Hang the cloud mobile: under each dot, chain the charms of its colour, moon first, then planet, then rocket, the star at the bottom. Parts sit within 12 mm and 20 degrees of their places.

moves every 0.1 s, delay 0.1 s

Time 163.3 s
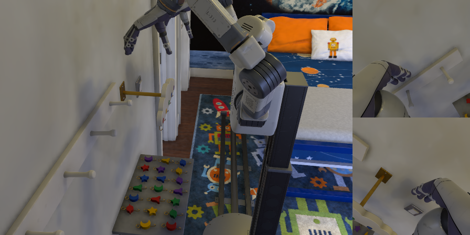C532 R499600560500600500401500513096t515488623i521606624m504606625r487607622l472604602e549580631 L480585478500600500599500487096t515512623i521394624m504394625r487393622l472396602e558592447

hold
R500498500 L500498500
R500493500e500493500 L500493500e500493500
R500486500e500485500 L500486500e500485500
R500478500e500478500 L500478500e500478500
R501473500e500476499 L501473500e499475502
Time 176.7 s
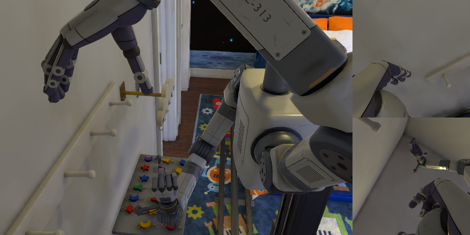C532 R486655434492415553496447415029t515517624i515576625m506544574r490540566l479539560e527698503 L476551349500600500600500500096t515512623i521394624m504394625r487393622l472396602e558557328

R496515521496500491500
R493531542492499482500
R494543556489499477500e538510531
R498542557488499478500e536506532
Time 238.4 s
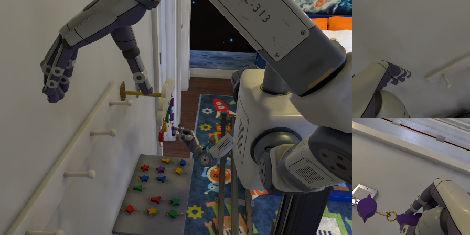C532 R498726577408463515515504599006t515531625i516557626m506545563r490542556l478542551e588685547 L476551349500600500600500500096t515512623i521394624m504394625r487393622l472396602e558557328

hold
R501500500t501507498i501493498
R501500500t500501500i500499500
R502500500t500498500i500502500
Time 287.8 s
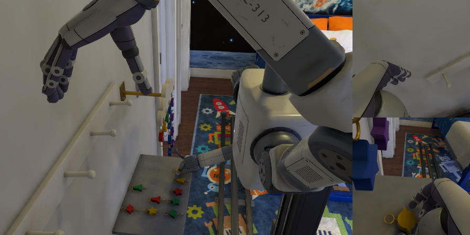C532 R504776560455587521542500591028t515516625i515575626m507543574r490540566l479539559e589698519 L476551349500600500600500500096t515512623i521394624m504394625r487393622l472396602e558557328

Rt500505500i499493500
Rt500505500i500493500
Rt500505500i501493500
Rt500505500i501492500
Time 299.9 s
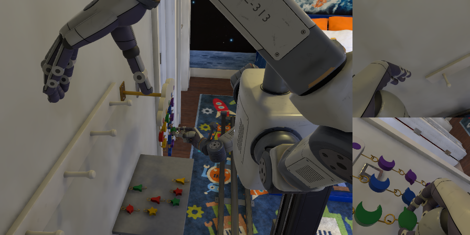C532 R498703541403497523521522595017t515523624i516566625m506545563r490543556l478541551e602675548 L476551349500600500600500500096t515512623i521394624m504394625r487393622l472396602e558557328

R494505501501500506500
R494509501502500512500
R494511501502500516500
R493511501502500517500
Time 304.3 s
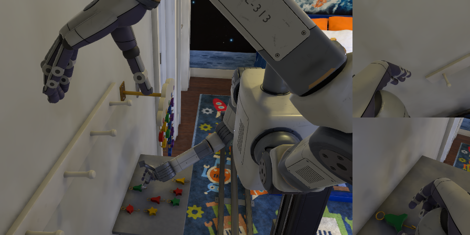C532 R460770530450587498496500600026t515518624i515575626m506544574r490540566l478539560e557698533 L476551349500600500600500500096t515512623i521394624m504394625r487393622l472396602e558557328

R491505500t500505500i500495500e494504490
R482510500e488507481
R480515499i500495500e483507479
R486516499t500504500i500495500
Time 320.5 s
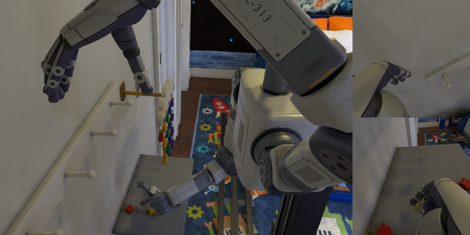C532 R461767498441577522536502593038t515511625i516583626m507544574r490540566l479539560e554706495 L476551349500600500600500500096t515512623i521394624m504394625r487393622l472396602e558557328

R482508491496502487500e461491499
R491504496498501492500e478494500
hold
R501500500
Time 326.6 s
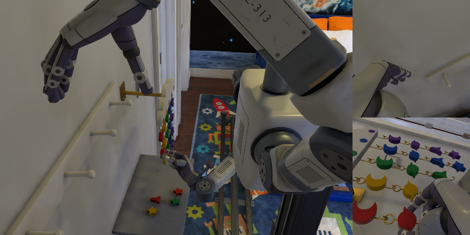C532 R488707507410463522514522597018t515522624i515566626m507545563r490542556l478542551e583699523 L476551349500600500600500500096t515512623i521394624m504394625r487393622l472396602e558557328

R505500500t500496500i500504500
R515503498499500497500t500493500i500510500m500500502r500499502l500499501
R526506496499500492500t500495500m500499506r501497503l500500503
R531514496499499486500t500499500i500505499m499498508r500499506l500499504
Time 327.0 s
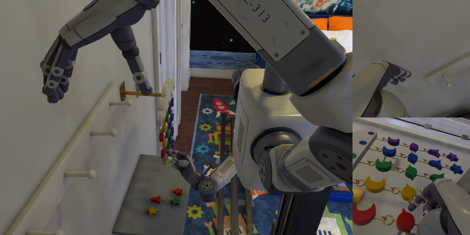C532 R492708507409466522515522596027t515517624i515573626m507545564r490541557l478541551e585698524 L476551349500600500600500500096t515512623i521394624m504394625r487393622l472396602e558557328

R529522498500497482500t500502500m499499508l501498506
R521528499500496479500r500500504
R513530500500497478500m500500503r500500502l500500502
R505531501500497478500t500501500r500500502l500500502e506496506
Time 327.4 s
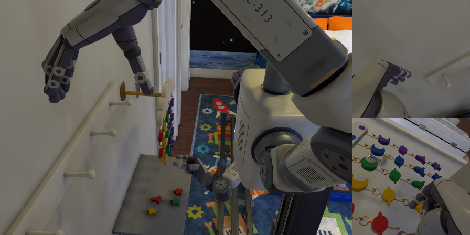C532 R502717506402489519516519597027t515517624i515575625m506544573r490540563l478539558e594694526 L477550349500600500600500500096t515512623i521394624m504394625r487393622l472396602e558557328

R499531502500497478500r500500502e500498506
R492531503500496479500r500500502
R487530504500496479500r500500502
R484531504500496478500
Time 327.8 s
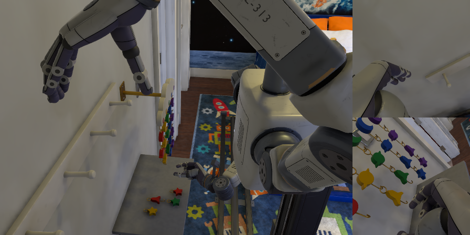C532 R501730507402517514517513598026t515518624i515575625m506543574r490540565l478539559e595692528 L476551349500600500600500500096t515512623i521394624m504394625r487393622l472396602e558557328

R483530504500497477500
R484530503500497478500
R483530503500496478500
R484531504500496478500e481507500
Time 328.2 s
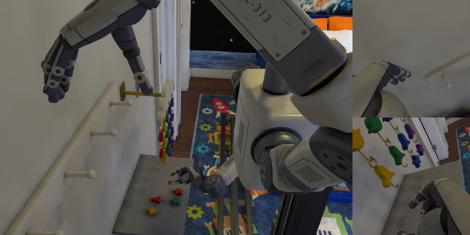C532 R495743508411544510515508598026t515518624i515575625m506543574r490540566l478539559e591694528 L476551349500600500600500500096t515512623i521394624m504394625r487393622l472396602e558557328

R483531504500496478500e478508500
R483531505500497478500e476508498
R482531504500497478500e475509495
R482532504500497478500e473509494
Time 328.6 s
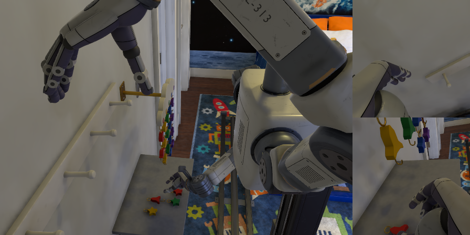C532 R489756509427568507512504599026t515518624i515575625m506543574r490540566l478539559e584697527 L476550349500600500600500500096t515512623i521394624m504394625r487393622l472396602e558557328

R483530503500496479500e472508494
R486525503500497482500
R489519502500498486500
R495511501500499492500
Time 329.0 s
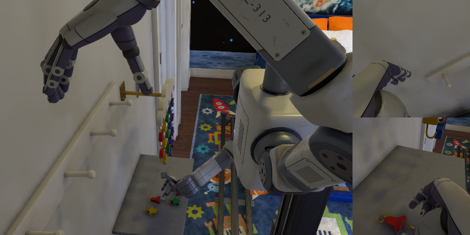C532 R484767510444583504509501600026t515518624i515575625m506543574r490540566l478539559e573700525 L476551349500600500600500500096t515512623i521394624m504394625r487393622l472396602e558557328

hold
R500500500
hold
hold
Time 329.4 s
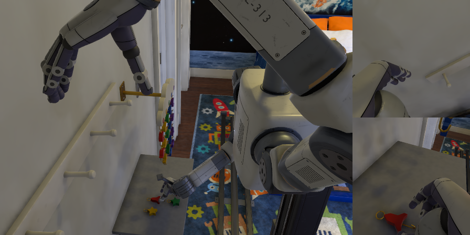C532 R483770510450587504508500600026t515518624i515575625m506543574r490540566l478539559e571701524 L476551349500600500600500500096t515512623i521394624m504394625r487393622l472396602e558557328

R491504501t500505500i500496500
R482509502
R480515502
R486517502t500504500i500496500
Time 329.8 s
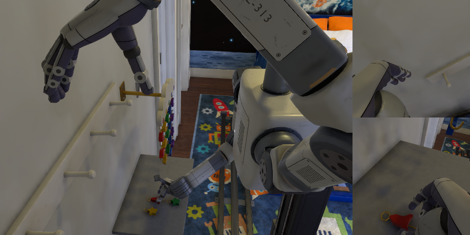C532 R479772511450587504508500600021t515522624i515572625m506543574r490540566l478539559e568702523 L476551349500600500600500500096t515512623i521394624m504394625r487393622l472396602e558557328

R493513501t500504500
R497507500i500496500
Rt500504500i500496500
R500501500t500504500i500496500
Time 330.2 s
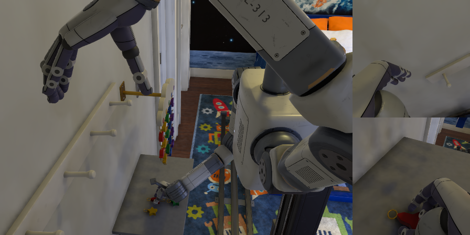C532 R476776511450587504508500600015t516526624i515569625m506543574r490540566l478539559e564703520 L476551349500600500600500500096t515512623i521394624m504394625r487393622l472396602e558557328

Rt500504500i500496500
Rt499504500i500496500
Rt499504500i500496500
Rt499504500i500496500
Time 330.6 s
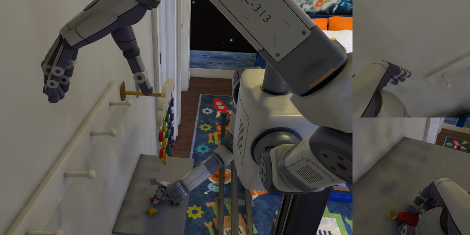C532 R476777511450587504508500600009t516530624i515565625m506543574r490540566l478539559e564703520 L476551349500600500600500500096t515512623i521394624m504394625r487393622l472396602e558557328

Rt500504500i500496500
Rt500501500i500499500
Rt501504499i501496499r500500499l501500500
Rt501509497i501492497m500500497r500500497l501500498
Rt501512496i501489496
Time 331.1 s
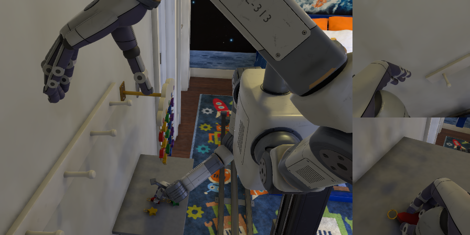C532 R476776511450587504508500600005t515533625i516562626m506543574r490540566l478539559e564703520 L476551349500600500600500500096t515512623i521394624m504394625r487393622l472396602e558557328

Rm500500497r500500497l501500497
Ri502489497m500500497r500500497
Rm500500497l501500498
Rm500500497r500500497l500500498
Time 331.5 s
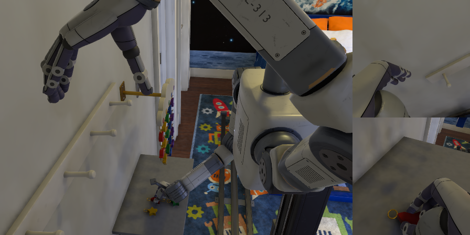C532 R476777511450587504508500600004t515534624i515561625m506543570r490540562l479540556e564703520 L476551349500600500600500500096t515512623i521394624m504394625r487393622l472396602e558557328

R500498500
R503490500500500501500m500500497r500501497l500500498
R507480499500500503500
R513469498501500509500m500500497r500501497l500501498e521494513
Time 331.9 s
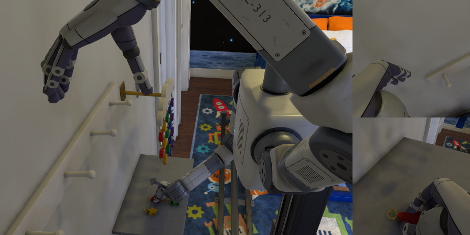C532 R476775511450587504508500600004t515534624i516561625m506544567r490540560l479540554e564703520 L476551349500600500600500500096t515512623i521394624m504394625r487393622l472396602e558557328

R518463496502501516500e528493515
R521463496503501520500m500501498r500501498
R520467495503501521500m500501498l500501499
R518469495503501522500
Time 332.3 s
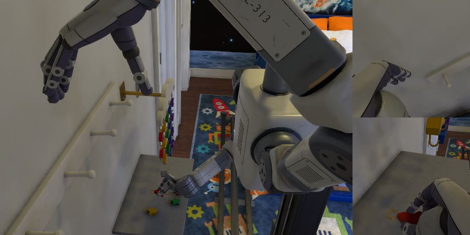C532 R481762510436577506509500600004t515534624i516561625m506544564r490541557l478541552e574700525 L476551349500600500600500500096t515512623i521394624m504394625r487393622l472396602e558557328

R517469495502501522500r499502499l500501499
R517470495502501522500
R517470496502501522500
R518470495503501522500e514493504
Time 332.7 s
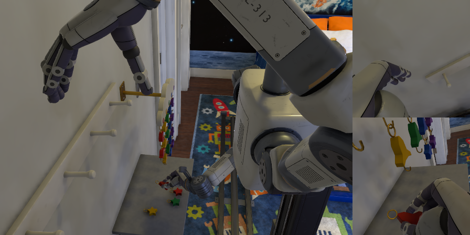C532 R487749509417556509510499599004t515534624i516561625m507545563r490543556l478542551e584697528 L476551349500600500600500500096t515512623i521394624m504394625r487393622l472396602e558557328

R517470496503501522500
R517470496503501522500
R516471496502501522500
R516471495503501521500
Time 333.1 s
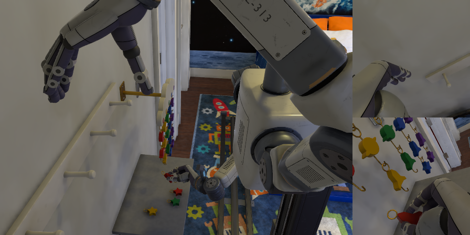C532 R494736507405529511512499599004t515534624i516561625m507545563r490543556l478542551e589695529 L476551349500600500600500500096t515512623i521394624m504394625r487393622l472396602e558557328

R515472496503501521500
R513476497502501518500
R509482498501501513500
R505490498501500507500
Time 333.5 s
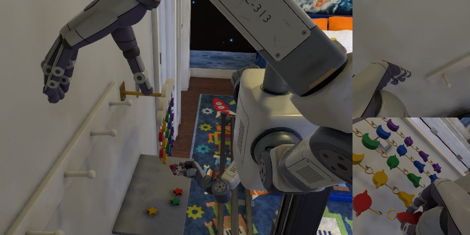C532 R499725506401503513513500599004t515534624i516561625m507545563r490543556l478542551e592694529 L476551349500600500600500500096t515512623i521394624m504394625r487393622l472396602e558557328

hold
R500500500500500501500
hold
hold
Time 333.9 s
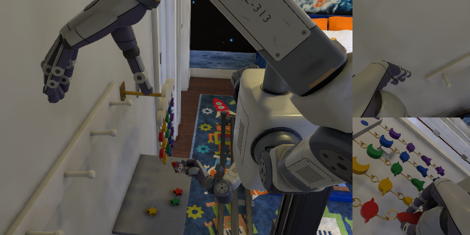C532 R501722505401497513513500599004t515534624i516561625m507545563r490543556l478542551e593694528 L476551349500600500600500500096t515512623i521394624m504394625r487393622l472396602e558557328

R491500501499501500500e492504500
R482499503498502500500
R478499504498502500500
R481499503
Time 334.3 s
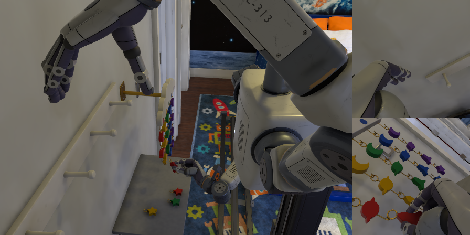C532 R498722506401496514514501599004t515534624i516561625m507545563r490543556l478542551e590695528 L477551349500600500600500500096t515512623i521394624m504394625r487393622l472396602e558557328

R487501501
R492502501500500501500
R495506501501500506500
R495509501501500512500
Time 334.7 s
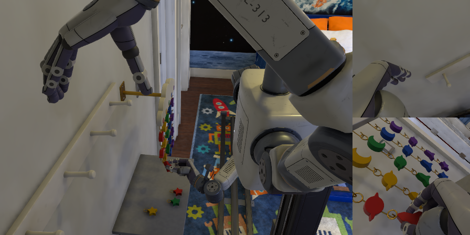C532 R492722507401496515515502599004t515534624i516561625m507545563r490543556l478542551e587696527 L476551349500600500600500500096t515512623i521394624m504394625r487393622l472396602e558557328

R493510501502500516500
R493510501502500517500
R493509501503500517500
R494507500502500516500
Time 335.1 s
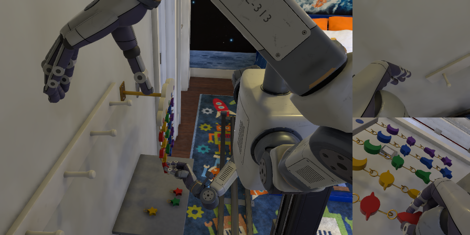C532 R490724507403480515515503599004t515534624i516561625m507545563r490543556l478542551e582699523 L476551349500600500600500500096t515512623i521394624m504394625r487393622l472396602e558557328

R496504500501500511500
hold
hold
hold
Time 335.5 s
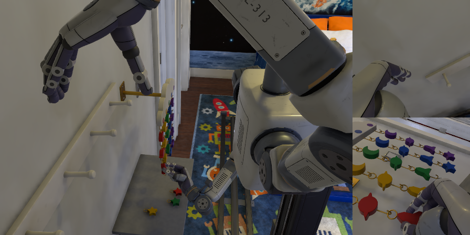C532 R488726507408462515514504599004t515534624i516561625m507545563r490543556l478542551e576702519 L476551349500600500600500500096t515512623i521394624m504394625r487393622l472396602e558557328

Rt501505499i500494499
R501500500t500499500i500499500
R502500500t500498500i500502500
R505500500t500496500i500504500
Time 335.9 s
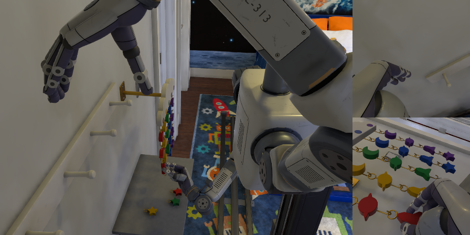C532 R489726507408463515514504599006t515533624i515562626m507545563r490543556l478542551e577702519 L476551349500600500600500500096t515512623i521394624m504394625r487393622l472396602e558557328

R515502498500500497500t500489500i500511500m500500502r500499502l500499501
R524505495499500492500t500483500i500516500m500497504r501497503l501497503
R523510493498500486500i500513500m500499509r500499505l500499504e529493495
R515515492497501482500t500492500m500499507r500499503l501499503e525494493
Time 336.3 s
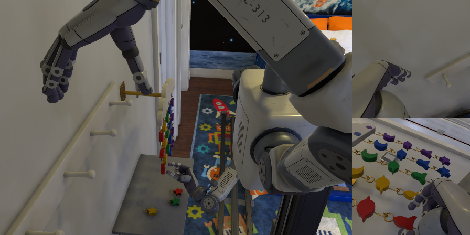C532 R495728506406469515515503599024t515520624i516575626m507543566r490541558l478540553e581701520 L476551349500600500600500500096t515512623i521394624m504394625r487393622l472396602e558557328

R504519492497501480500m500501506r500501505l500501504
R496520492497500479500m500501504r500499505l501499504
R491520492497500479500r500499505l501499504
R490521492496500478500
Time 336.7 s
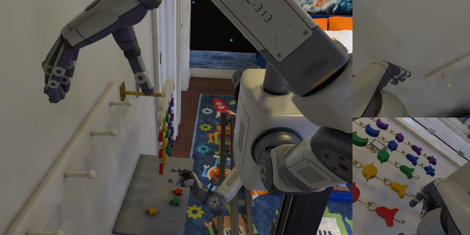C532 R496736503401495516516503599032t515515624i515579626m507543573r490541564l478539558e588699518 L476551348500600500600500500096t515512623i521394624m504394625r487393622l472396602e558557328

R491520492496500479500
R491520493496500478500
R491520493497500479500
R490521492496500478500e490504495
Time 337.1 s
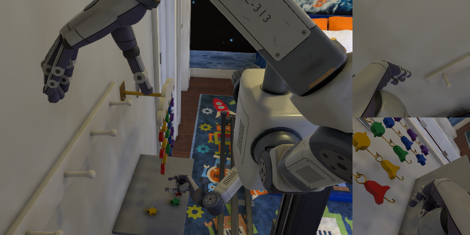C532 R493743501403520516517503598032t515515624i515579626m507544574r490540566l479539559e589699514 L476551349500600500600500500096t515512623i521394624m504394625r487393622l472396602e558557328

R490520492496501479500e487505496
R489520493496501478500
R489521493497500479500
R489521493497500478500e482506492
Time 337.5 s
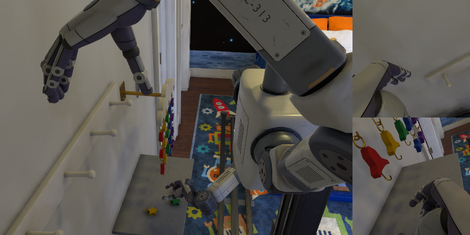C532 R489754497415551515519502598032t515515624i515579626m507544574r490540566l479539559e585701512 L476551349500600500600500500096t515512623i521394624m504394625r487393622l472396602e558557328

R489521493497500478500e479506493
R489520493496500478500e478506490
R488521493496500479500e478506486
R489521493496501480500e477505485
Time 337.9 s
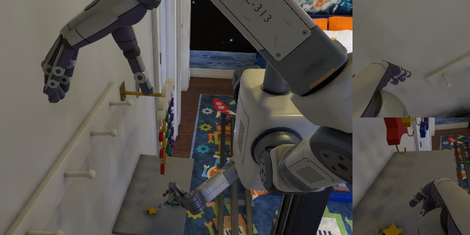C532 R485763494433573513519501598032t515515624i515579626m507544574r490540566l479539559e578704508 L476551349500600500600500500096t515512623i521394624m504394625r487393622l472396602e558557328

R490518494497501483500
R493513496498500486500
R496507498499500492500
hold
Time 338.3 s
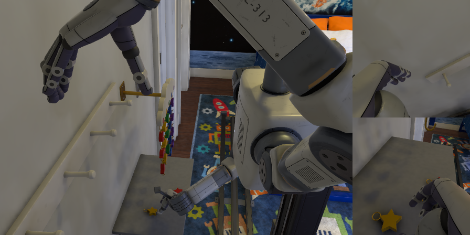C532 R483769492450586510520500598032t515515624i515579626m507544574r490540566l479539559e570705503 L476551349500600500600500500096t515512623i521394624m504394625r487393622l472396602e558557328

hold
hold
R492504502t500505500i499495500
R483510504
R481515504t500505500i500494500
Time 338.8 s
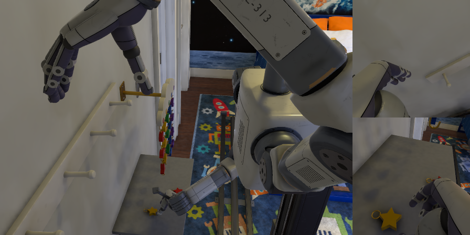C532 R482770492451587510520500598031t515516624i515578626m507544574r490540566l479539559e568705502 L476551349500600500600500500096t515512623i521394624m504394625r487393622l472396602e558557328

R486516503t500504500i500494500
R493513501t500504500i500494500
R496507501t500504500i500494500
Rt500504500i500493500
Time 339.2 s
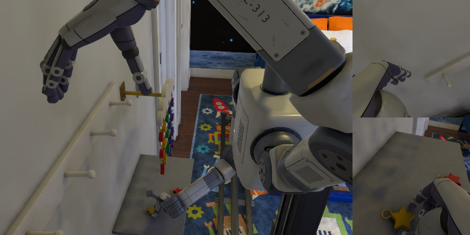C532 R476776493451587510520500598021t515521625i515571626m507544574r490540566l479539559e562706500 L476551349500600500600500500096t515512623i521394624m504394625r487393622l472396602e558557328

R500500500t500505500i500493500
Rt500505500i500493500
Rt500505500i501493500
Rt500503499i501496499
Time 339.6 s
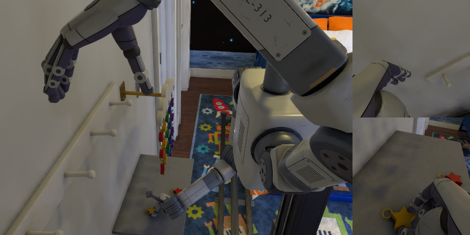C532 R476776494451587510520500598013t515526625i515564626m507544574r490540566l479539559e561706500 L476551349500600500600500500096t515512623i521394624m504394625r487393622l472396602e558557328

Rt500507498i501492497m500500498r500500499l500500499
Rt501512497i502488496m500500497r500500497l500500497
R502495500t501513497i502488496l501500497
R505486500500500501500t501513497i502488496m500500497r500500497
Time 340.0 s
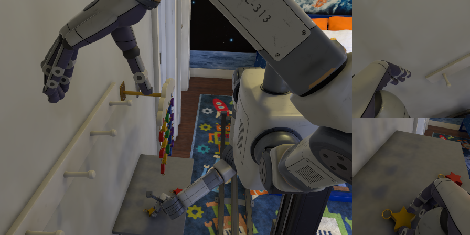C532 R476776493451587510520500598012t515526624i515562626m507544573r490540565l479539558e562706500 L476551349500600500600500500096t515512623i521394624m504394625r487393622l472396602e558557328

R510478504501499506500m500500497r500500497l501501497
R517475511502499513500m500500497e530497522
R522476517503499519500m500500497r500500497e535494528
R523479519504499521500t502513497m500500497r500501497l500500498e534492528
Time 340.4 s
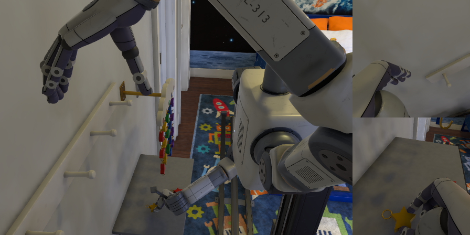C532 R479769495445583511519500598011t515526624i516561625m507544569r490540561l479540555e568705504 L476551348500600500600500500096t515512623i521394624m504394625r487393622l472396602e558557328

R522483520504499521500
R520484520504499521500m500500497r500501497l500501498
R520485520504499521500
R519485519504499521500
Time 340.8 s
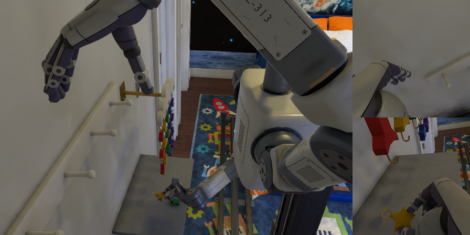C532 R486762502427567513518501598011t515526625i516561625m507544566r490541558l479540553e581702514 L476551349500600500600500500096t515512623i521394624m504394625r487393622l472396602e558557328

R520485520504499522500m500501498r499501499l500501499
R520485521504498522500
R520485521504498522500
R519485520504499521500r500502499e508492517
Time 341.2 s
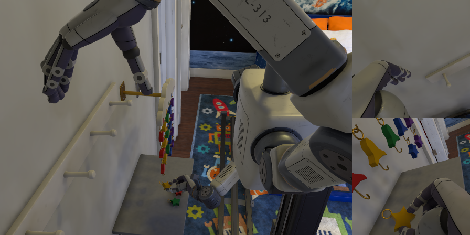C532 R494754511409539514516501599012t515526625i516561625m507545563r490542556l478541551e588698522 L476551349500600500600500500096t515512623i521394624m504394625r487393622l472396602e558557328

R518485520503499521500e505493515
R518486520504499521500e503494513
R516487518503499519500
R513490514503500515500
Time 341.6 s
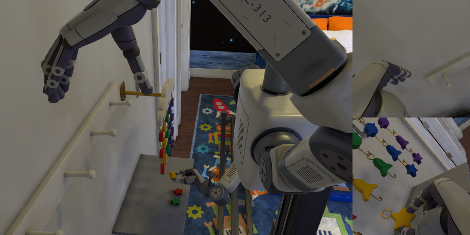C532 R500747518402512514514500599012t515526625i516561625m507545563r490543556l478542551e591695528 L476551349500600500600500500096t515512623i521394624m504394625r487393622l472396602e558557328

R509493510502500510500
R504497505501500505500
hold
hold
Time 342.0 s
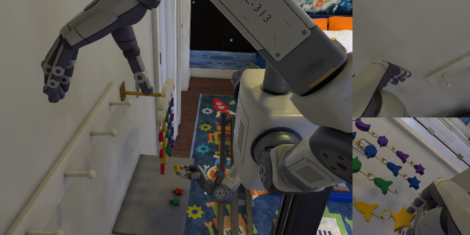C532 R504744523401496513513500599012t515526625i516561625m507545563r490543556l478542551e592694529 L476551349500600500600500500096t515512623i521394624m504394625r487393622l472396602e558557328

R490500503500499500500
R481499506500498500500
R478499507500498500500
R481499505
